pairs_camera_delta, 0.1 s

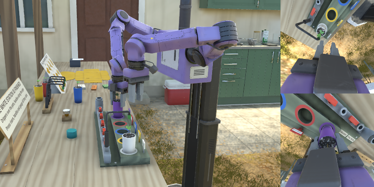R -118 52 1635, -2 96 28, -82 -18 54, 55. L -18 19 1245, -3 96 28, 79 -15 59, 26. Base. Camera 626, 2 -96 -28

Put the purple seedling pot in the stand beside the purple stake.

R: position x=+0 y=+7 z=+2 grip=-3 | L: position x=+0 y=+0 z=+0 | base forward=+0 left=+0 turn_left=+0.0
